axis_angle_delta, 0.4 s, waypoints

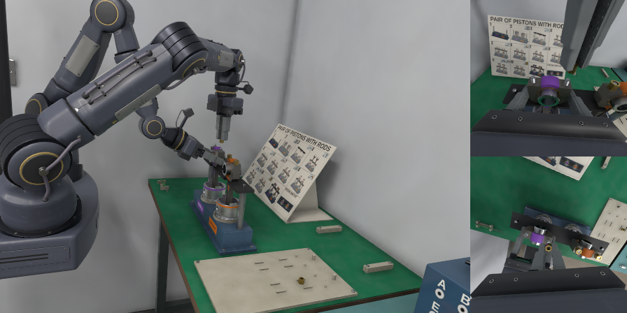R 533 54 272, 0 0 -100, 37 -93 0, 12. L 528 82 195, 91 -2 -42, -3 -100 0, 74. Base. Camera 152 -910 484, 39 88 -25, 92 -38 10

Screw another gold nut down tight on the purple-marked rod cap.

right position: -0.1 0.0 -1.0; rotation: 0.08 0.06 0.99 0.4; gripper: 0.0
left position: 0.0 0.0 -0.1; rotation: 0.27 0.96 0.05 0.2; gripper: 6.4
